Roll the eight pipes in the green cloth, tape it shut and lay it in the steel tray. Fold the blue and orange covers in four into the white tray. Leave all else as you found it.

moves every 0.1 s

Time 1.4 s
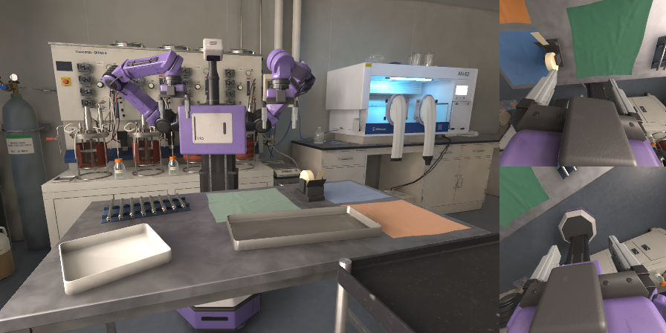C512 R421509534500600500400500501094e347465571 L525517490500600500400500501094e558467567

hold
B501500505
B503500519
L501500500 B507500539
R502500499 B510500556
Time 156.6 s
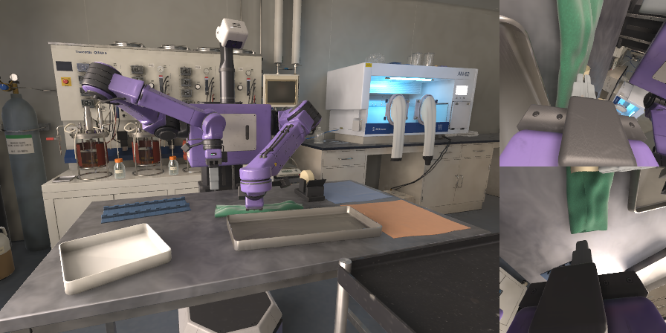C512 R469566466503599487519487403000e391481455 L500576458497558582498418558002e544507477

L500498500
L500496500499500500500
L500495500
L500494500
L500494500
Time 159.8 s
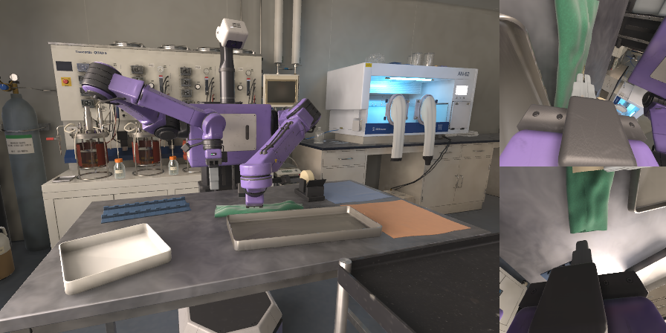C512 R469566466503599487519487403000e391481455 L501573457497558581498419558002e543506477

L500505498
L500506498
L500505498
L500505499
L500503499
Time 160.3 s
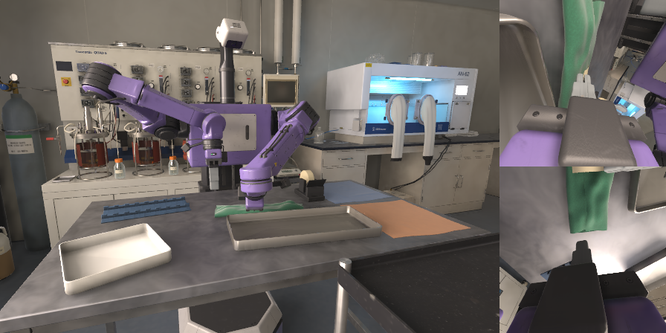C512 R469566466503599487519487403000e391481455 L501576456497558581498419558002e542508477

L500502500
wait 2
L500500500
hold
R501500500
R505501501499501500500
R510502501499502500500
R517503502499504500500
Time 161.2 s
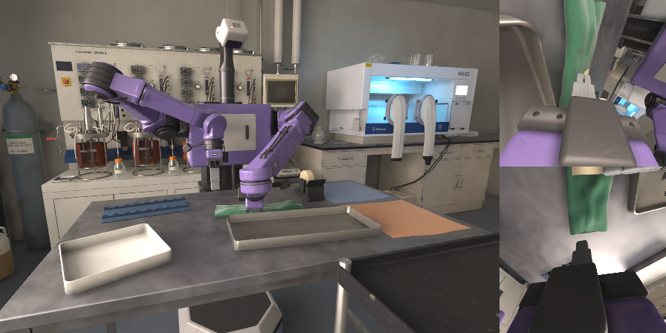C512 R470566466503599486518486403000e393480455 L500576456497559581498419558002e542508477

R522504502500505500500
R525504503500506500500e535495493
R526504502499506500500e536496494
R526505502499506500500e535497495
R525506502499506500500e534498497
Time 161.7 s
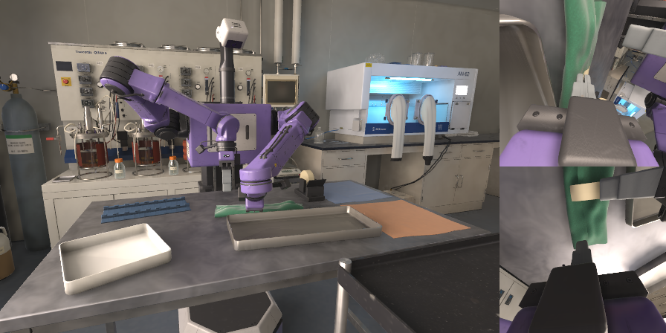C512 R480568467501599485510485402000e407478452 L501576456497559581498419558002e542508476

R523507503500505500500e531500497
R521507502500504500500e527501498
R517510501500503500500e523503497
R514512501e519506497
R511514501
